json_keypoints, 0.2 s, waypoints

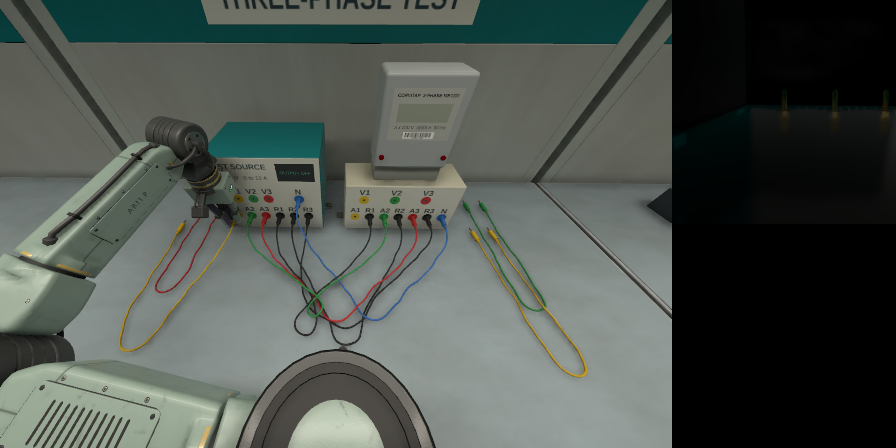R 668 276 66, 20 0 -98, -2 -100 0, 12. Base. Head 0 46. Camera 237 0 486, 70 0 -72, 0 -100 0
{"arm": {"points": [643.6, 276.3, 183.0, 668.4, 292.5, 65.6, 667.9, 260.2, 65.4]}, "base": [0.0, 0.0, 0.000], "head": [-0.001, 0.800]}

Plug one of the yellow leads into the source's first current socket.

{"arm": {"points": [642.8, 276.6, 183.0, 667.6, 299.6, 65.6, 666.9, 253.5, 65.5]}, "base": [-0.1, 0.0, 0.000]}
